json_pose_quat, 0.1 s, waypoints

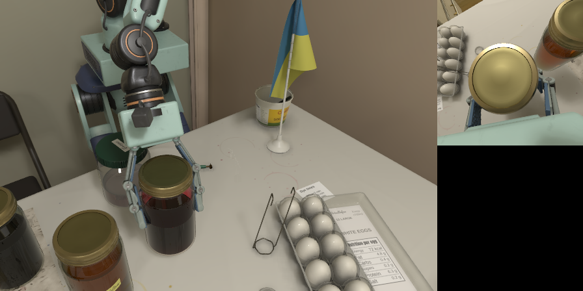R 627 -149 106, 54 -8 -84, -15 -99 0, 90. Camera 1023 -301 569, -67 42 -61, 52 85 2
{"arm": {"position": [0.627, -0.149, 0.106], "rotation": [0.019, 0.956, -0.071, 0.282], "gripper": 0.090}}

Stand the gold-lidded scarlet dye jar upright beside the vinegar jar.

{"arm": {"position": [0.626, -0.149, 0.095], "rotation": [0.018, 0.957, -0.068, 0.280], "gripper": 0.080}}
